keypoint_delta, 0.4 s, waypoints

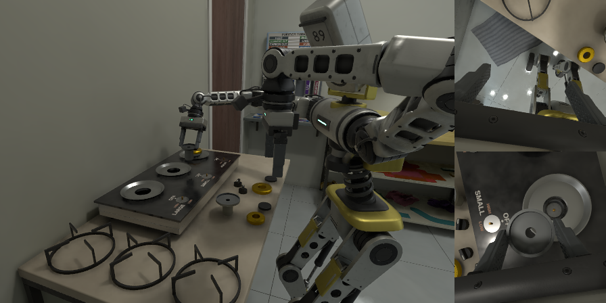R -161 324 1042, -17 88 -44, -93 0 36, 66. L 107 201 535, 0 100 0, 2 0 100, 110. Base. Camera 517, 1 32 95, 100 -2 0

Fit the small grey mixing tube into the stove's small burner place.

R438546478479502502500500507 B500500500
